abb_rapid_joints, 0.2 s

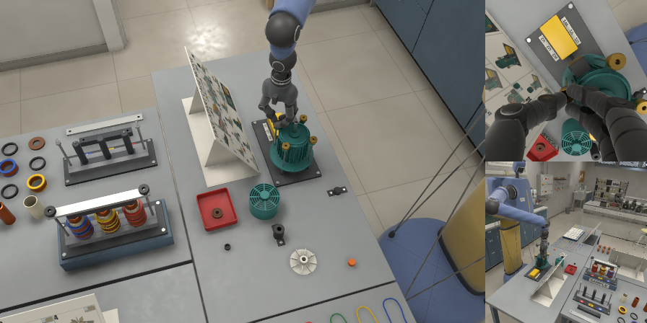R joints 93 57 -113 109 -70 -5 0, 676 -392 204, 0 0 -100, -78 63 0, 0, tips 0 -10 176, 15 9 178, -15 10 178. Torso joints 902. Base. Camera 1033 484 1357, -15 -54 -83, -96 27 0
MoveAbsJ [93.3,57.0,-112.9,109.0,-70.4,-4.9,-0.3], vmax, fine, tool0;
g_MoveTo 0.0;
Set_thumb [0.0,-10.3,175.9];
Set_index [15.2,9.4,177.9];
Set_middle [-15.2,9.5,178.4];
Set_torso [901.7];
Set_base [0.0,0.0,0.0];

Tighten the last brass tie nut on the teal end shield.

MoveAbsJ [92.0,57.2,-111.0,108.7,-71.6,-5.1,24.2], vmax, fine, tool0;
Set_thumb [0.0,-1.9,172.4];
Set_index [15.2,1.9,174.6];
Set_middle [-15.2,0.6,174.6];
Set_torso [899.7];
